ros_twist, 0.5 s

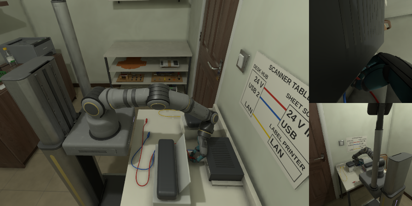R 483 -54 802, -58 -5 -81, 19 -98 -8, 9, tips 12 28 105, 21 49 106, 5 50 106. Base. Camera 329 -545 1494, -4 81 -59, 100 4 -2

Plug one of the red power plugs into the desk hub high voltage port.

twist: {linear: {x: 0.000, y: 0.000, z: 0.000}, angular: {x: 0.00, y: 0.00, z: 0.00}}
gripper: {position: 0.000}
thumb: {thumb_x: 0.004, thumb_y: 0.039, thumb_z: -0.019}
index: {index_x: -0.006, index_y: -0.018, index_z: -0.011}
middle: {middle_x: 0.000, middle_y: -0.012, middle_z: -0.009}
cmd_vel: {linear: {x: 0.000, y: 0.000}, angular: {z: 0.000}}
